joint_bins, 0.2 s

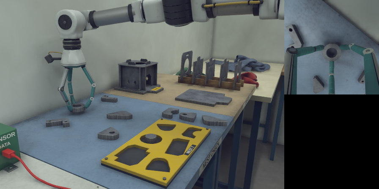R joints 92 11 -109 27 -73 81 -76, 754 -129 888, 0 0 -100, 0 -100 0, 51, tips 0 -31 198, 27 17 199, -28 17 199. Torso joints 349. Base. Camera 153 537 1185, 43 -86 -28, -89 -45 0

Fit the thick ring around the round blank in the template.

135 138 129 151 126 129 141 53 128 128 128 128 128 128 128 128 128 128 128 128 128
